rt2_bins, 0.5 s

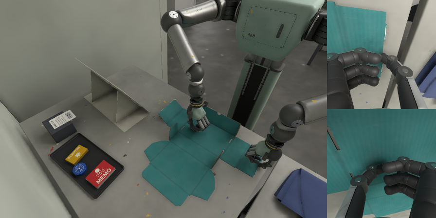R 543 -63 815, 14 18 -97, -3 98 18, 0, tips 0 2 141, 23 11 108, 0 12 109, -23 11 108. L 523 264 821, 0 0 -100, -1 100 0, 0, tips 0 4 147, 23 -11 108, 0 -11 108, -23 -11 108. Base. Camera 1096 234 1583, -52 -48 -71, -66 75 -3

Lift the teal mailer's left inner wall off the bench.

0 128 128 128 128 128 128 206 128 128 128 128 128 128 128 128 128 128 128 128 128 127 144 129 128 128 255 128 126 127 128 128 128 128 128 128 128 128 128 128 128 128
